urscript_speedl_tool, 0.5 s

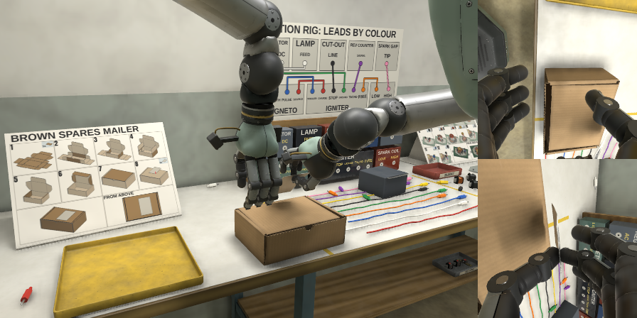R 137 244 771, -33 62 72, -26 -79 56, 0, tips 0 -5 143, 23 23 147, 0 8 143, -23 23 146. L 21 228 634, -8 98 17, -41 -18 90, 60, tips 0 39 145, 23 -38 147, 0 -38 146, -23 -38 147. Base. Camera 416, 0 25 97, 100 1 0

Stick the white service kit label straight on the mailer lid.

speedl(in_tool([0.002, -0.110, 0.028, -0.01, 0.00, 0.01]), a=5) # right
rq_move(255) # right
set_thumb([0.000, 0.000, 0.000]) # right
set_index([0.000, 0.000, 0.000]) # right
set_middle([0.000, 0.000, 0.000]) # right
set_ring([0.000, 0.000, 0.000]) # right
speedl(in_tool([-0.047, 0.206, 0.050, 0.05, 0.00, 0.00]), a=5) # left
rq_move(134) # left
set_thumb([0.000, 0.000, 0.000]) # left
set_index([0.000, 0.000, 0.000]) # left
set_middle([0.000, 0.000, 0.000]) # left
set_ring([0.000, 0.000, 0.000]) # left
set_base([0.000, 0.000, 0.000])
